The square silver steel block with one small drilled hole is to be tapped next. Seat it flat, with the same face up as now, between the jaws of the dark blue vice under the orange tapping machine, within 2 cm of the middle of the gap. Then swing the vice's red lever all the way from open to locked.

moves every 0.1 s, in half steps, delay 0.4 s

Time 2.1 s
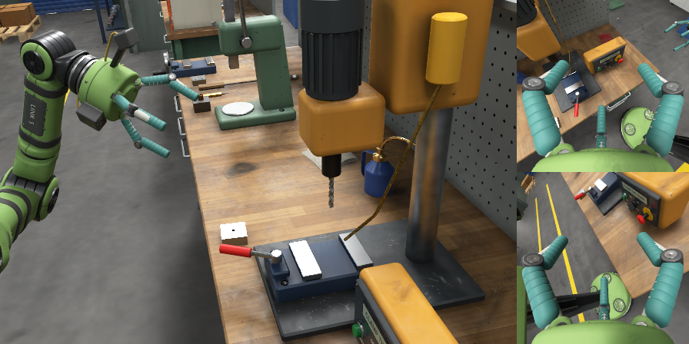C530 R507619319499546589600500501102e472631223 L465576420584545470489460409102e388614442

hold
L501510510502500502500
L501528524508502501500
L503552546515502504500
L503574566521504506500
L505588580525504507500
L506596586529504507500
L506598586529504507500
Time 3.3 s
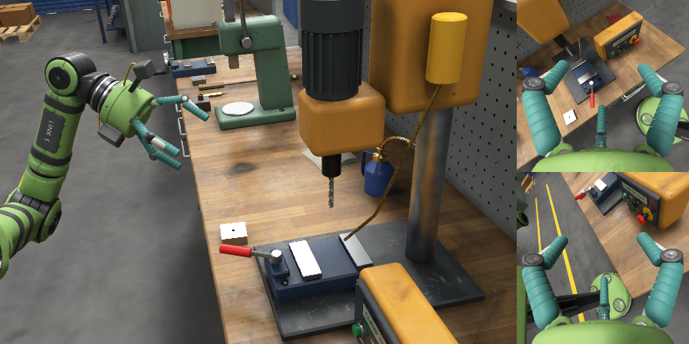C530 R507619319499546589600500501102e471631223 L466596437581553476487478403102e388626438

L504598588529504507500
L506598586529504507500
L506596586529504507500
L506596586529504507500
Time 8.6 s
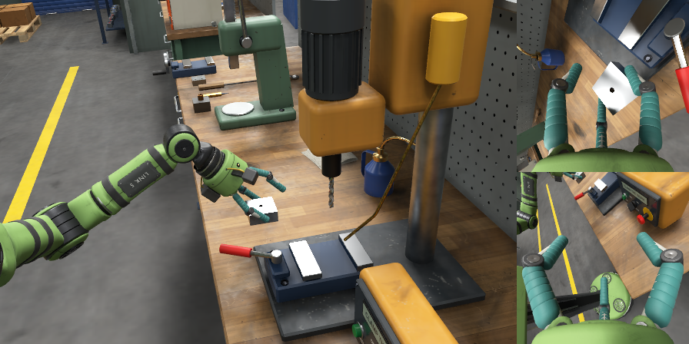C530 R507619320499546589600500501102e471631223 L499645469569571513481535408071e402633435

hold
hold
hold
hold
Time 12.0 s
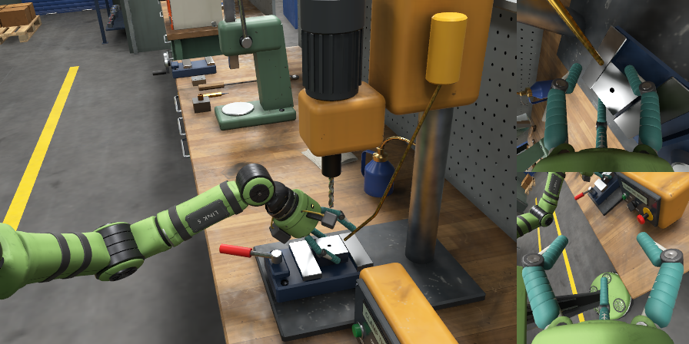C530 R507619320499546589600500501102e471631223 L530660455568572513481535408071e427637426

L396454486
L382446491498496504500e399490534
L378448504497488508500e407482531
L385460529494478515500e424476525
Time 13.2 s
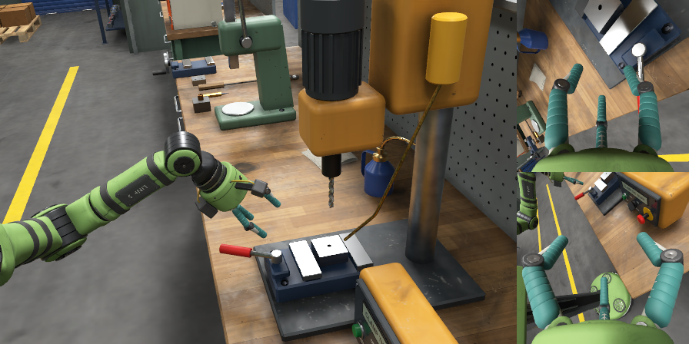C530 R507619319499546589600500501102e471631223 L489646462554581524501528404050e396631436

L480536462
L480522452
L479518440
L480514430
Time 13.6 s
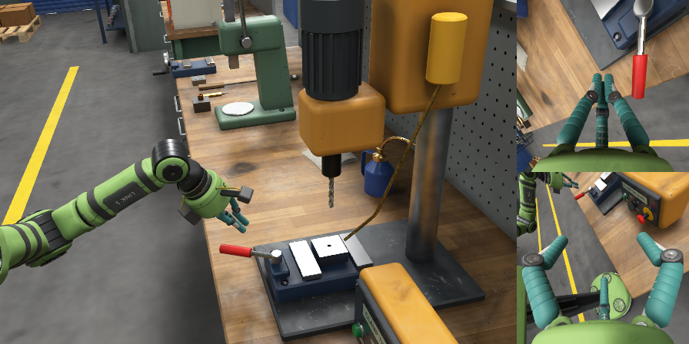C530 R507619319499546589600500501102e471631223 L480656463548584527507527404002e390637433

L484518411
L493524402
L507524403
L518522411
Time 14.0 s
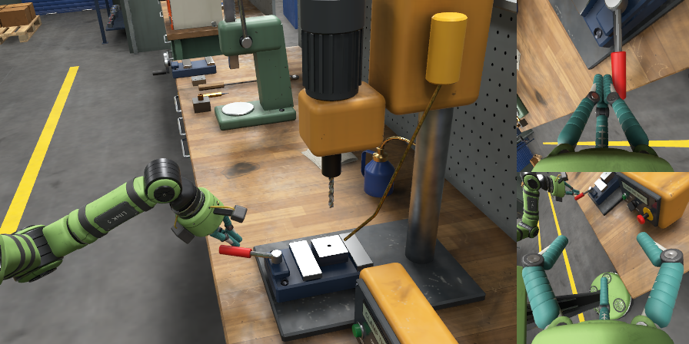C530 R507619320499546589600500501102e471631223 L477659456548583529508529405002e386641429

L527516422
L529510438e535518492
L527508451
L526506461
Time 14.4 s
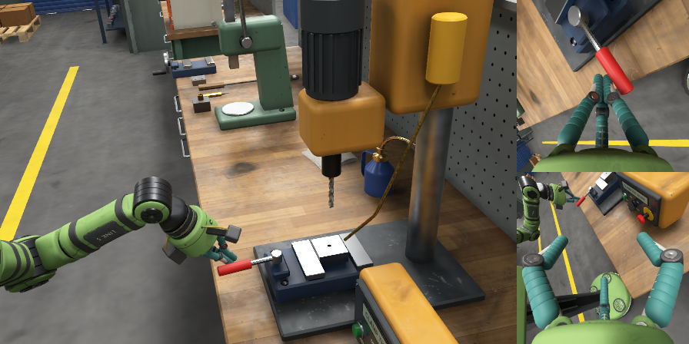C530 R507619320499546589600500501102e471631223 L476662442547583529508528404002e386644427

L524506467
L519504476
L514502482
hold
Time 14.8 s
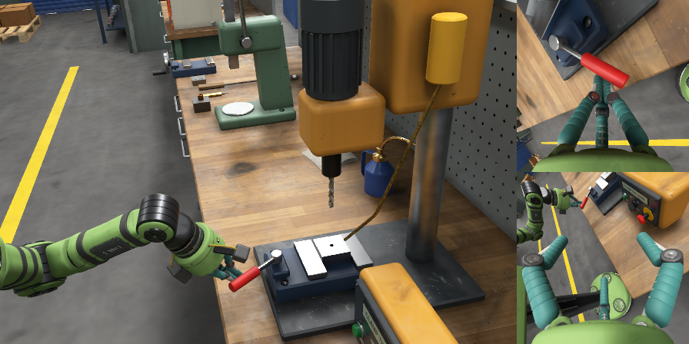C530 R507619320500546589600500501102e471631223 L480663433547584529508528404002e392646426

hold
L497496490
L478488499
L456466505
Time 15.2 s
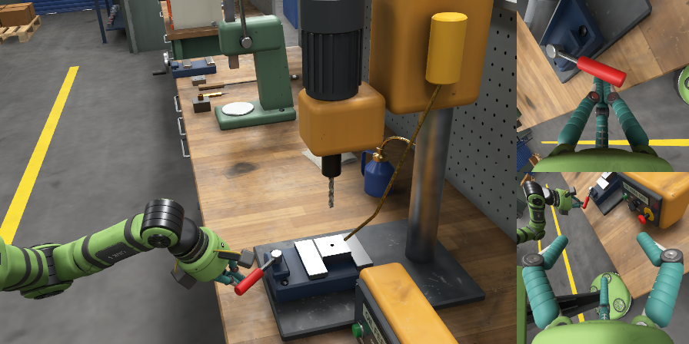C530 R506619320500546589600499501102e471631223 L481664431547584529508528404002e393646426

L441442515
L441420511e466448536
L450408504500500500540e474422551
L461406496500500502540e484412556
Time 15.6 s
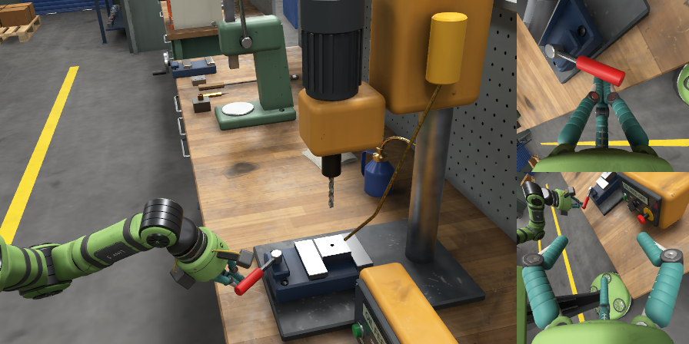C530 R507619320499546589600500501102e471631223 L480663431547584527507527404002e389645426

L469412491500500502540e489416548
L475432493500500502540e494438533
L481450494500500500540e495452523
L488474499498500500540
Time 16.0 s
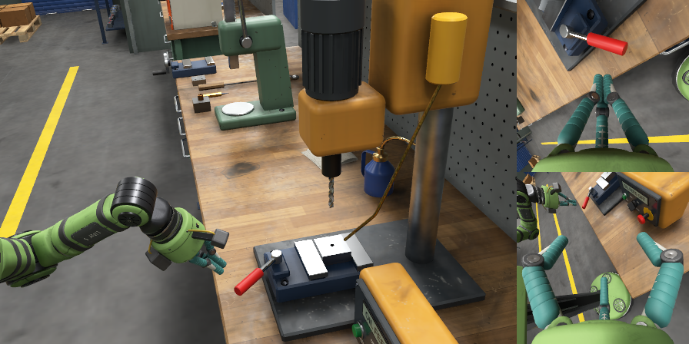C530 R507619320499546589600500501102e471631223 L470649432548583528507527404011e384635433

L496488500498500500522
hold
hold
hold
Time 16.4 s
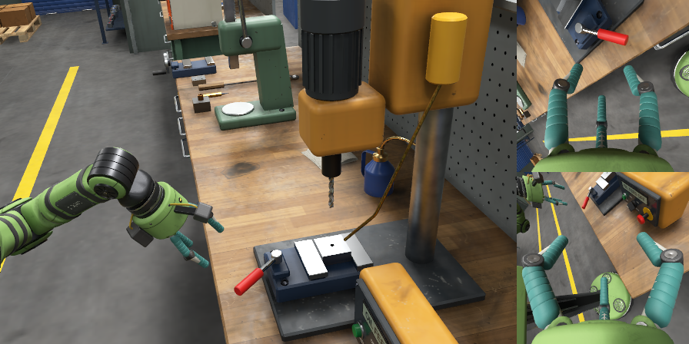C530 R507619319499546589600500501102e471631223 L466638431548583528507528404092e383626437

hold
hold
L502500502
L502502502
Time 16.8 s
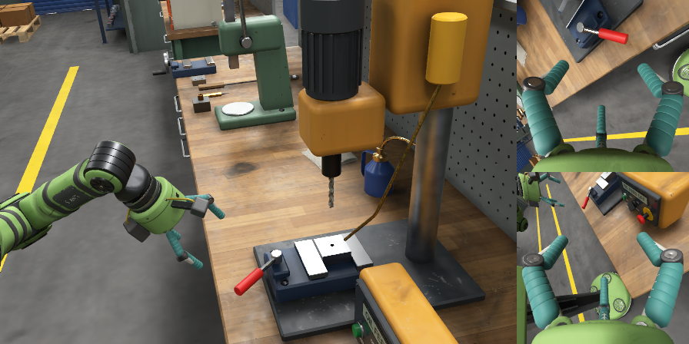C530 R507619319499546589600500501102e471631223 L465637431547584527507527404102e383626437

hold
hold
L500500500
hold
hold
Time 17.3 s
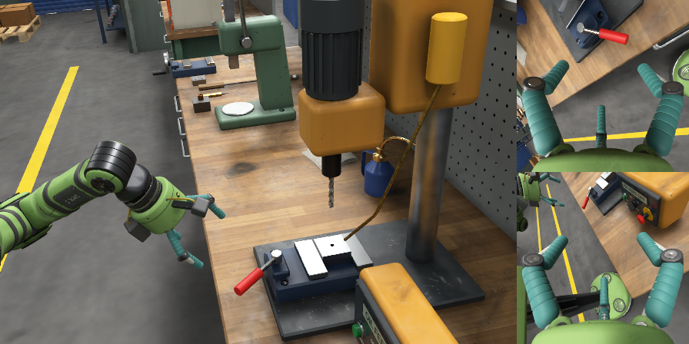C530 R507619319499546589600500501102e471631223 L466637431547584527507527404102e383626437

hold
hold
hold
hold
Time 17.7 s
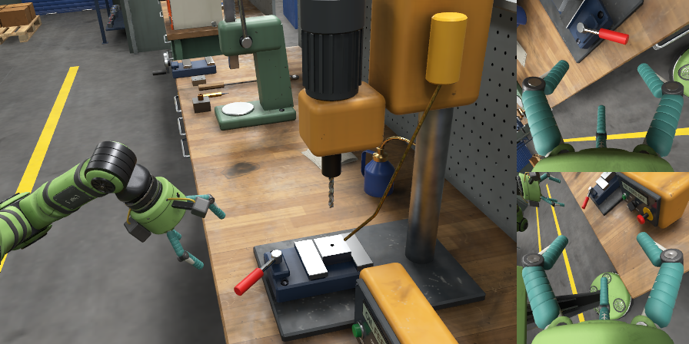C530 R507619319499546589600500501102e471631223 L466637431547584527507527404102e383626437

hold
hold
hold
hold
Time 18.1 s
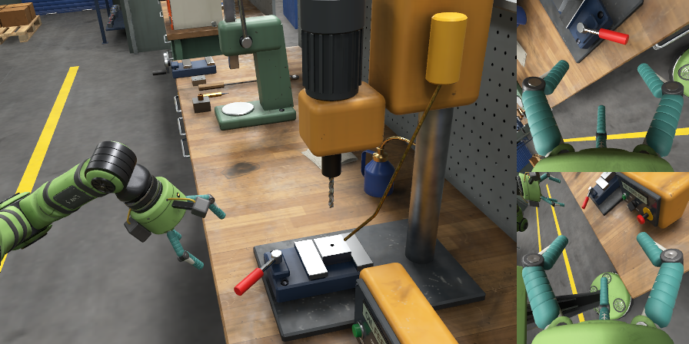C530 R507619319499546589600500501102e471631223 L466637431547584527507527404102e383626437

done
